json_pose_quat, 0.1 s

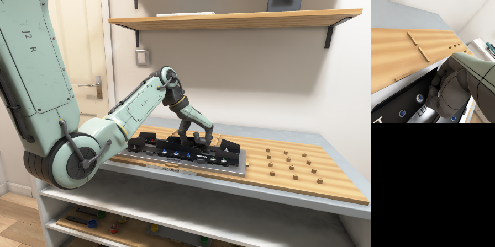R 570 -6 31, 0 6 -100, 72 -69 -4, 0, tips 22 42 127, 25 68 129, 8 53 89, -13 48 79. Base. Camera -8 -375 312, 78 56 -27, 59 -81 3
{"arm": {"position": [0.570, -0.006, 0.031], "rotation": [0.026, -0.920, -0.391, -0.011], "gripper": 0.000, "thumb": [0.022, 0.042, 0.127], "index": [0.025, 0.068, 0.129], "middle": [0.008, 0.053, 0.089], "ring": [-0.013, 0.048, 0.079]}, "base": [0.000, 0.000, 0.000]}

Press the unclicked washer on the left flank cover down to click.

{"arm": {"position": [0.568, -0.005, 0.014], "rotation": [0.028, -0.920, -0.391, -0.006], "gripper": 0.001, "thumb": [0.023, 0.047, 0.126], "index": [0.026, 0.065, 0.129], "middle": [0.008, 0.053, 0.086], "ring": [-0.013, 0.049, 0.076]}}
